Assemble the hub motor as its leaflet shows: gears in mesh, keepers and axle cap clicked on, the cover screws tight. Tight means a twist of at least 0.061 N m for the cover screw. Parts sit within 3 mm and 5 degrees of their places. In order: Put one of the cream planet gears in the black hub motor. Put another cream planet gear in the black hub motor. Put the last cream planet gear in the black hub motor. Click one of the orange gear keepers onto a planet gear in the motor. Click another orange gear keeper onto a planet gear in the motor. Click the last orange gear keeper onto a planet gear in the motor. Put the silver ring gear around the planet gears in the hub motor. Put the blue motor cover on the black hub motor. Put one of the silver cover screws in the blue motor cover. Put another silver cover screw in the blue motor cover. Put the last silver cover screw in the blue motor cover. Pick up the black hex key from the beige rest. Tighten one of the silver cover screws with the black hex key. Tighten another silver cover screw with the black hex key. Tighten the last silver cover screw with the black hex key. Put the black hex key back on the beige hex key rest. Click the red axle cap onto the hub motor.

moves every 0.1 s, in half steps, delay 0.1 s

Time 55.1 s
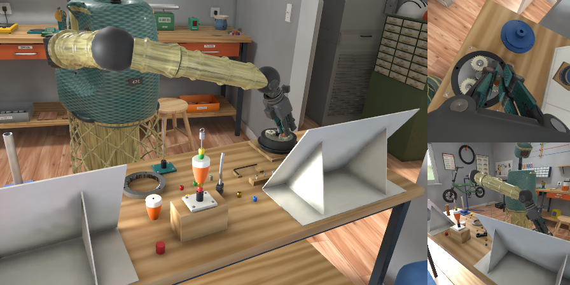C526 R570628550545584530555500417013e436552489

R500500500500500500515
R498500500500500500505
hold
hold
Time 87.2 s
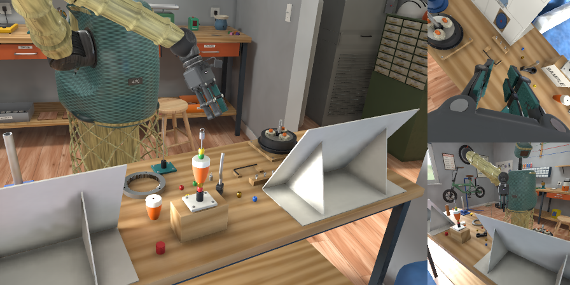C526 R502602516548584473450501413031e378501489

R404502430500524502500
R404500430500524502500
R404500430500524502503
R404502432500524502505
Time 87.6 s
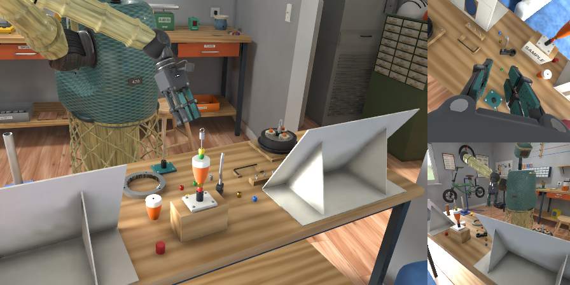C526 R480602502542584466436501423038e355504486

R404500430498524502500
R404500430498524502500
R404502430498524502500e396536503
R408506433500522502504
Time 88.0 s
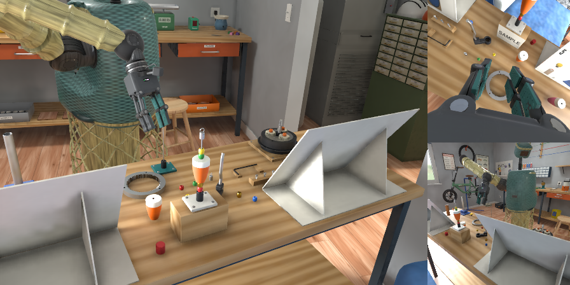C526 R458602487536584459424501435040e332508487

R421522442500520502500
R438538455498516502500
R459554469498512502500
R476564482
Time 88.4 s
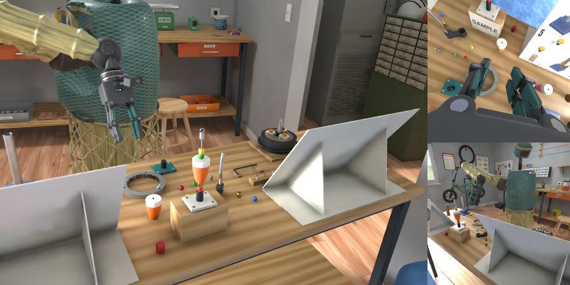C526 R442608476530584455416501446044e314518488

R489572491
R496572498500502500500
R500568502
R502560502
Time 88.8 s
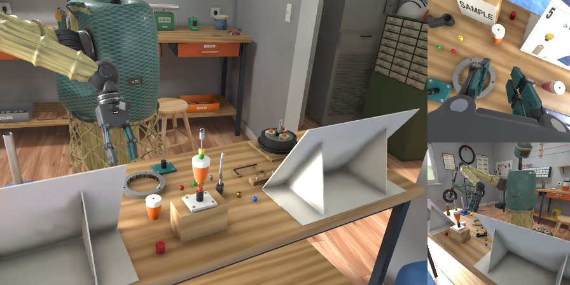C526 R440623474528584454415500448044e315524484

R502542502
R500526502
hold
R500502500
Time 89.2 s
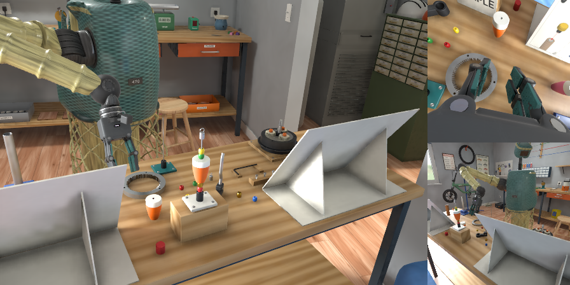C526 R440632474528584454415500448044e319528480

hold
hold
R502514502500500500495
R502528504500500500487
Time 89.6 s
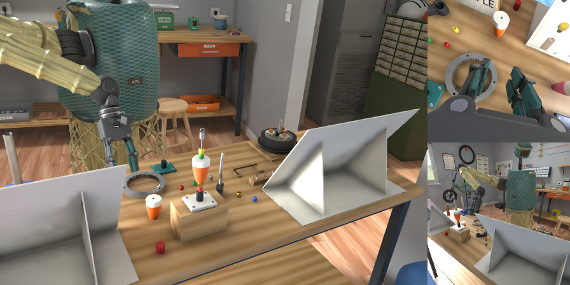C526 R440632474528584454415500448044e319529480

R500540502
R500546502498502500500
R500540502
R502530502
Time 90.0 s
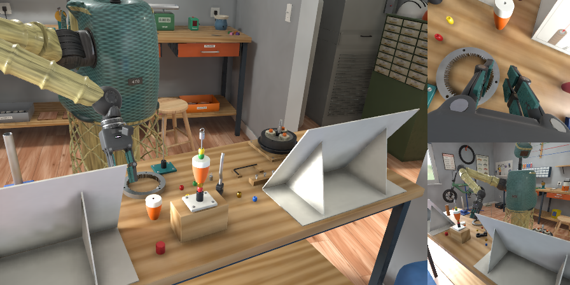C526 R440642474528584453414500449031e323532477

R500520502
R500512502500500500503
hold
R500500500500500500496
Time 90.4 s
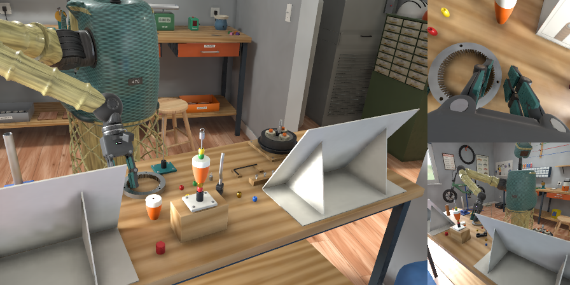C526 R440646475528584453414500449034e325535476

hold
hold
R502500502
hold
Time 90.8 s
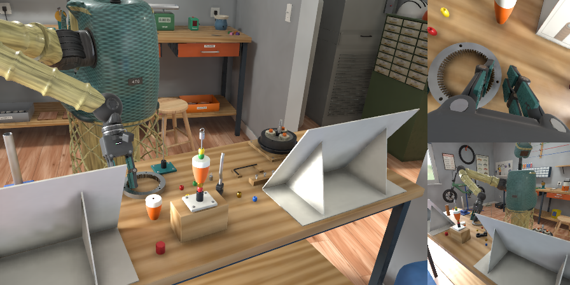C526 R440645474528584453414500449030e325535476

hold
hold
R500500500500500500470
hold
hold
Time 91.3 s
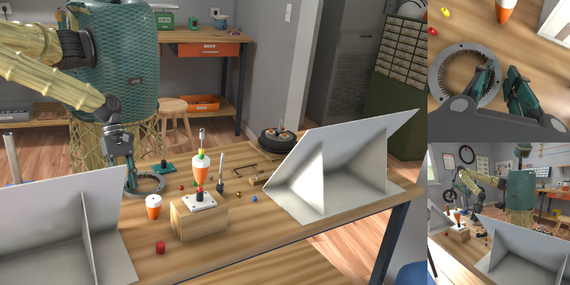C526 R440646475528584453414500449030e325535476

hold
hold
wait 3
R500482500
R500462500
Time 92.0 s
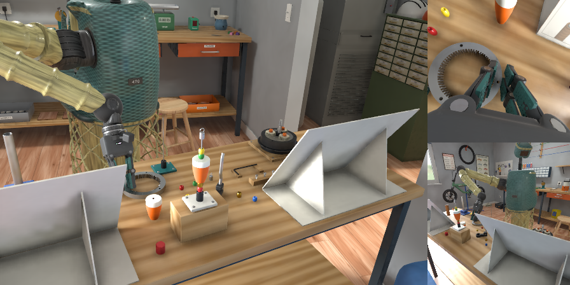C526 R440645475528584453414499449018e325535476

R500438502
R500418504
R500408502e464466527
R502408500
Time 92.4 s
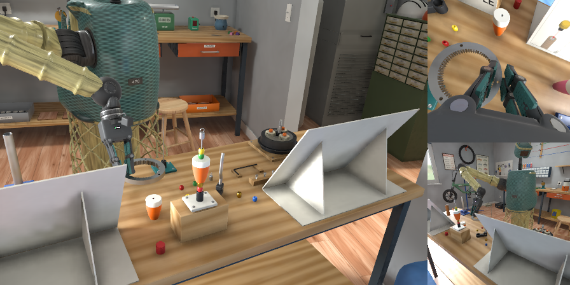C526 R440631475528584453414499448018e321528480

R502412500
R502410500
R500408502
R502410504
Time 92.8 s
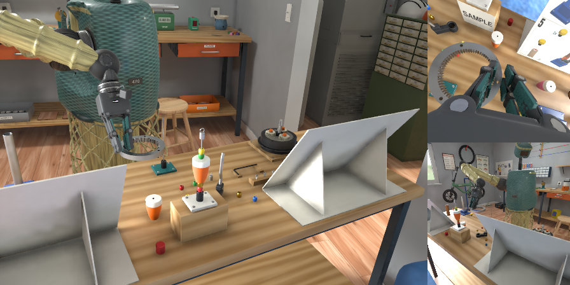C526 R440611475528584453414499449018e314521486

R515416509500498498500
R532422517
R555440534500496500500
R578460548500492500500
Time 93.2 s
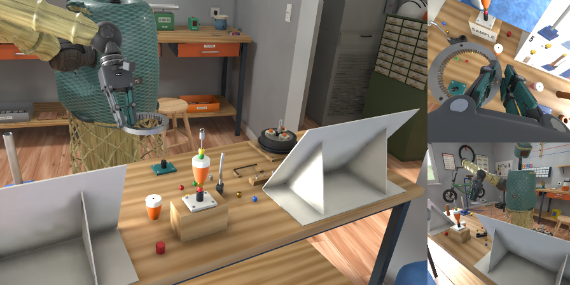C526 R445594477529584453415500447018e313513491

R593480555500490500500
R599494558502488498500e606466493
R603500562502486498500e610472493
R604500564502488498500e612474501
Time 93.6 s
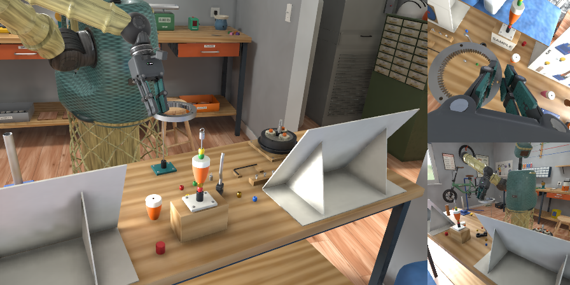C526 R465591489531584456419499441018e334501491

R602498564502488498500
R602498564500488498500
R602498564500488498500
R601498562502488498500
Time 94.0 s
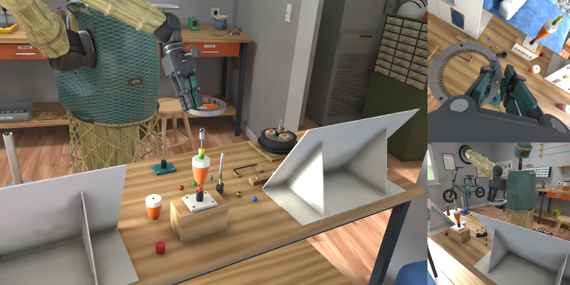C526 R485590501534584458424499435018e360495492

R601498562502488498500
R601498562502488498500
R601498562500488498500
R601498562500486496500
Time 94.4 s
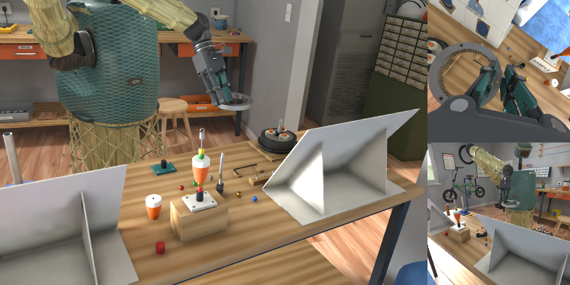C526 R511590516538584462430499428018e384493497

R601498562502488496500e592516521
R601498560502488498500
R601498560500488498500
R601500560500488498500
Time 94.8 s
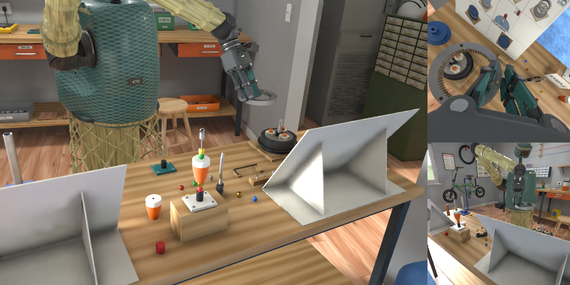C526 R534591529541584466437499422018e406495503

R595506556502488498500
R584518551502490498500
R563536537500492496500
R542552525500494496500
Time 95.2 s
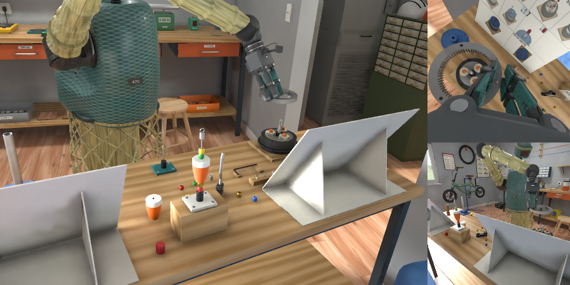C526 R552593539543585469443499418018e426500510

R521562512
R508570503
R502572498
R500572498
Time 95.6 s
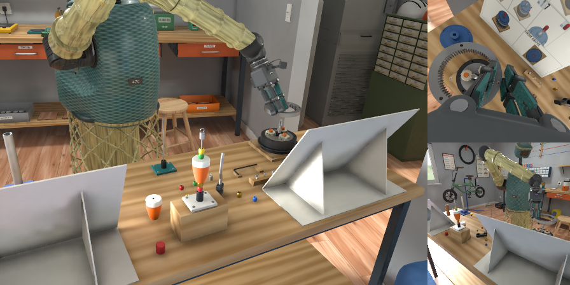C526 R558609543545584469445499417018e435507512

R500566500
R498558500
R498540500
R498522500
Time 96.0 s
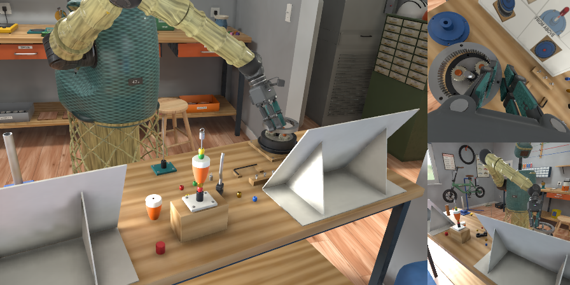C526 R558623543545584469445499417018e441514511

R498510500
hold
R500498500502500500500
hold
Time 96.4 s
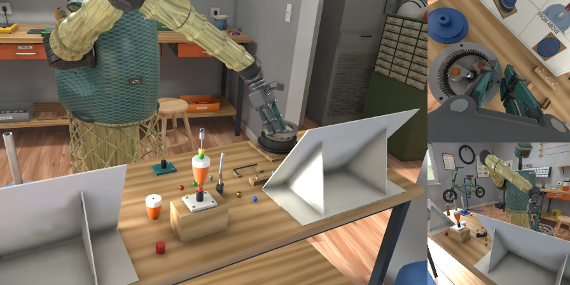C526 R558625543545584469445499417018e442515511

hold
R500504502
R500512502500498498500
R500512500
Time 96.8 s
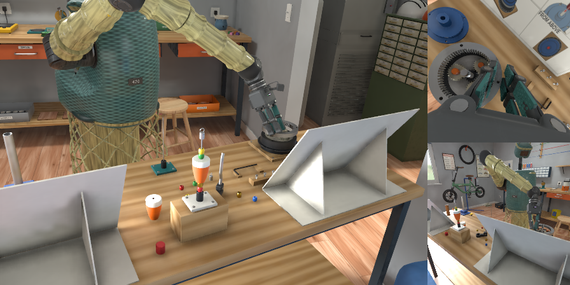C526 R558626543545584470445500416018e442516511

R498510500
R498508502502500500500
R500508502
R500508500
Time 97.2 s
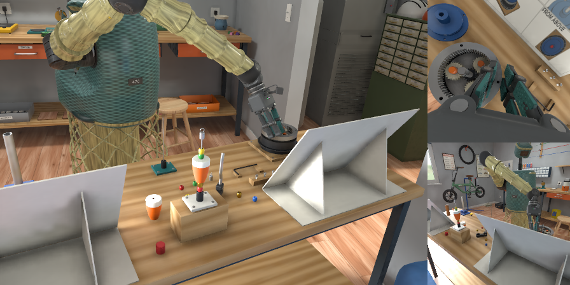C526 R558629543546584470446500416018e443517511

R498508500
R498506500
R500506500
hold
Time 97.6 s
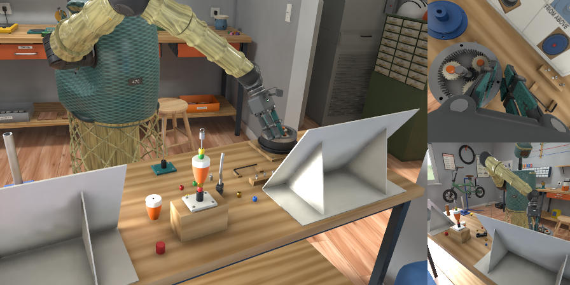C526 R558631543546584470446500416018e443519510

hold
R500502500500500500514
R500502500500500500506
R500500500
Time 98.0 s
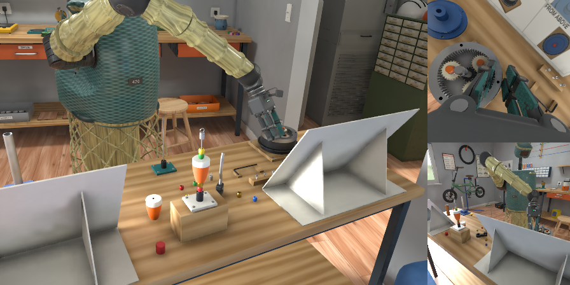C526 R558631543546584470446500416032e443519510

hold
hold
hold
R500484502
R500466502
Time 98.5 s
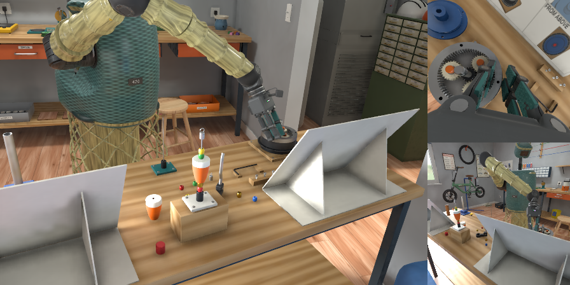C526 R558631543546584470446500416024e443519510

R498448500
R500436500500500500503
R508432503500496500500
R521440510500490500511
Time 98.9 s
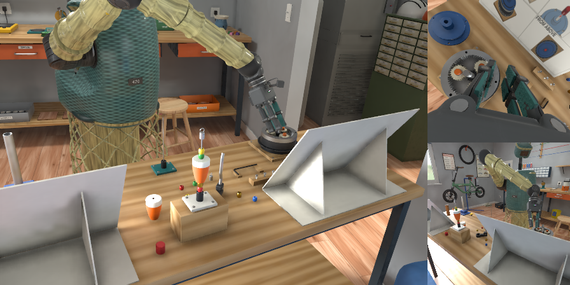C526 R558621543546584470446500416026e440513511

R544460519500480498500
R566484527498470498514
R589496535498458496500
R604498544500450496517
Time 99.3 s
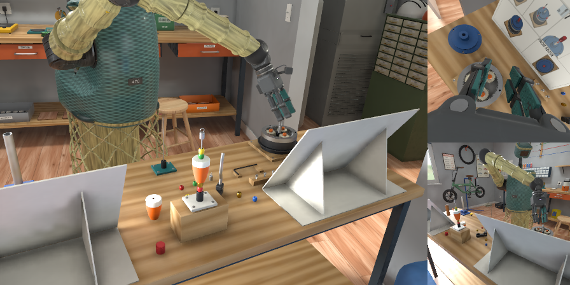C526 R567612547550583477459500409049e441514512

R608500545500448494500
R606500544500448494514
R600502542502452494500
R589506539502456494507
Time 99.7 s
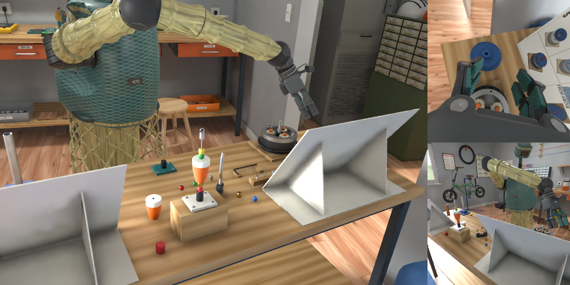C526 R591611556557582497496500400076e452530512

R571526530500466494500
R552544522502476494500
R531554514502484496500
R512558505
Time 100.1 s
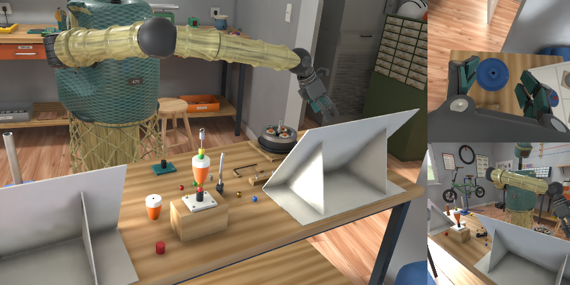C526 R607616562558580514522500403083e462550515

R502544504
R500526502500500498504
R500512500
hold
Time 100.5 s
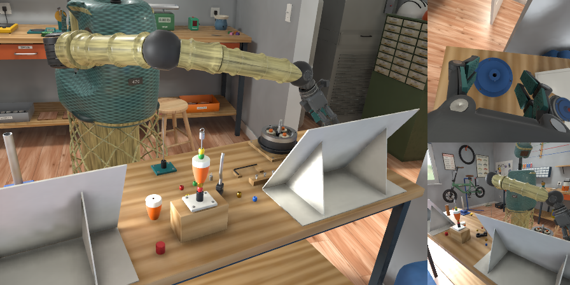C526 R609626563558580516525500403083e464557515

R498500500500500500497
hold
R500498500
hold
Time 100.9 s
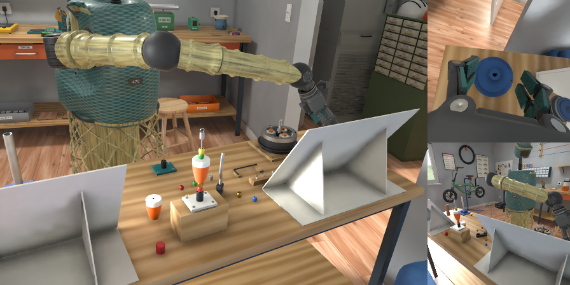C526 R609627563558580516525500403084e464557515

hold
hold
R506510503500500500487
R517524507500500500465
R525536510
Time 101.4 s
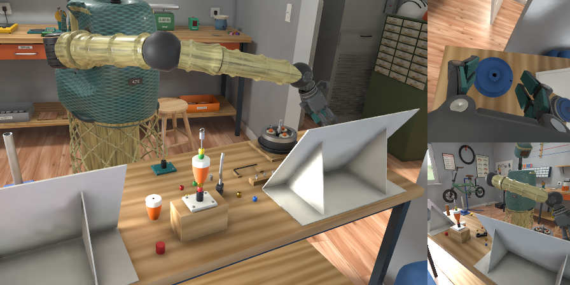C526 R609627563558580516525500403084e464557516

R525540510498500500477
R517540509
R508534503
R502532502
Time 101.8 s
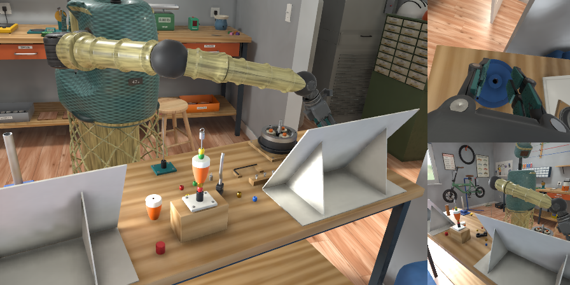C526 R614635565558580515526500403046e469564521

R500528502
R500518502
R500508500
hold
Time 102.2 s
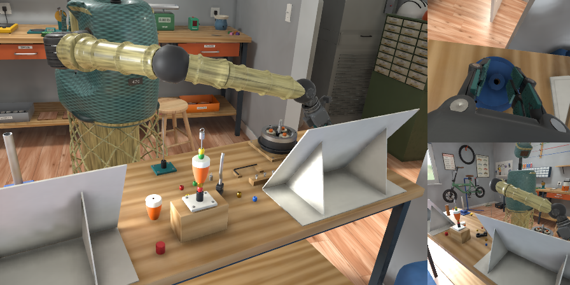C526 R615642565558580515526500403046e470568521

hold
R500500500
hold
R498500500500500500460
R498500500500500500460
R500500500500500500460
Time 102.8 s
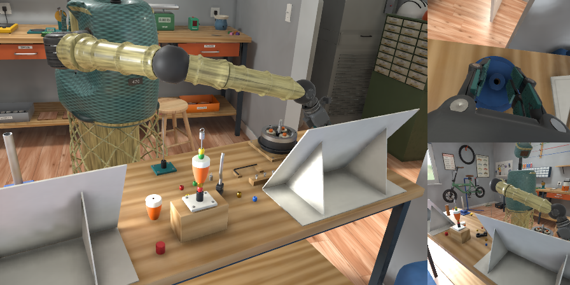C526 R614642565558580515526500403044e470568521

R500500500500500500468
hold
hold
R500484500
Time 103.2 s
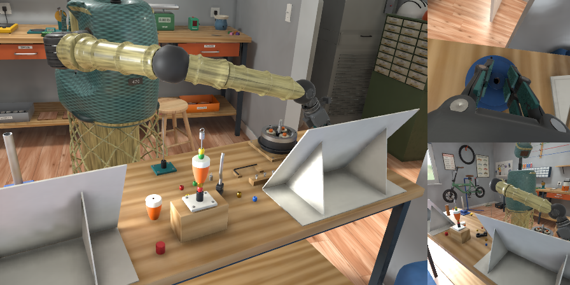C526 R614642565558580515526499403031e470568521

R500464500
R500438500
R498418502
R498410502
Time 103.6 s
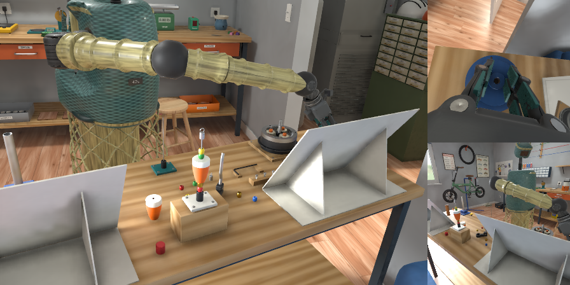C526 R615635565558580515525500403031e469564521

R498412500
R488416497502506500500e486442495
R475420494502512500500
R449436488500524500500
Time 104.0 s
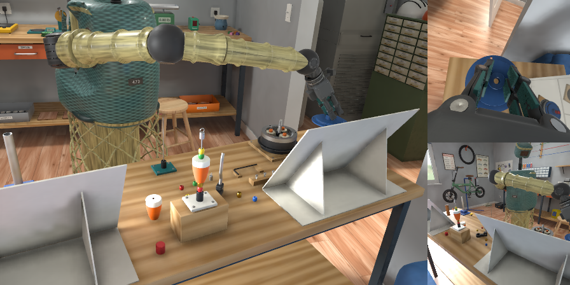C526 R613613565559580513522500402031e466552520

R426458484500534500500
R408480479500542500500
R398494478500548502500
R396500478500550502500
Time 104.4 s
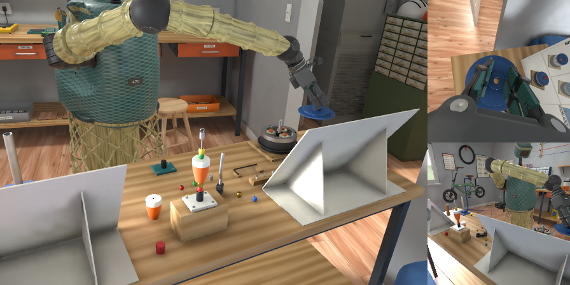C526 R595606561561579497495500400031e456530517

R398502476500550504500
R406502478500544504500
R420502478500538502500
R439506485500530502500
